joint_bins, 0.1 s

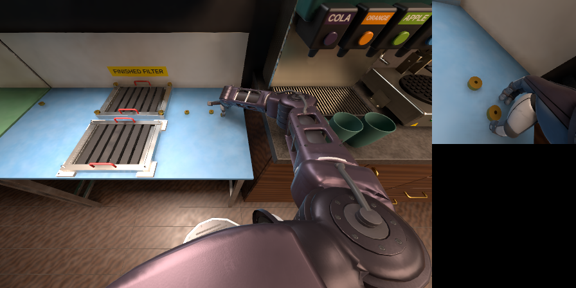R joints 73 38 -94 65 48 -51 67, 645 -259 31, 0 0 -100, 94 -35 0, 37, tips 13 15 104, 20 64 106, 5 64 105, -8 34 55, -18 33 50. Torso joints 664. Base. Head -20 56. Camera 118 -27 573, 53 -19 -83, -34 -94 0

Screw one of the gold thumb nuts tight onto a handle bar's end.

129 126 121 124 130 133 131 117 128 128 128 128 128 128 128 128 128 128 128 128 128 128 128 128 128 128 128 128 128
